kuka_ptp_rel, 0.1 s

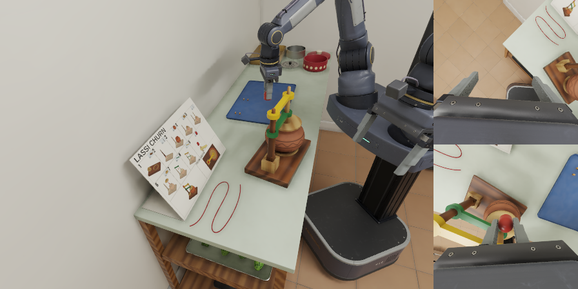R joints -35 28 -35 97 -6 61 21, 461 -192 294, 0 0 -100, -25 -97 0, 29. L joints -12 1 -16 104 -21 54 2, 447 309 383, 34 0 -94, 0 -100 0, 110. Torso joints 567. Base. Camera 889 613 781, -19 -76 -63, -95 31 -9

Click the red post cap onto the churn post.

R: PTP_REL {A1 -1.75, A2 1.62, A3 0.13, A4 -3.17, A5 1.23, A6 2.53, A7 4.83}
R: GRIP(0.2)
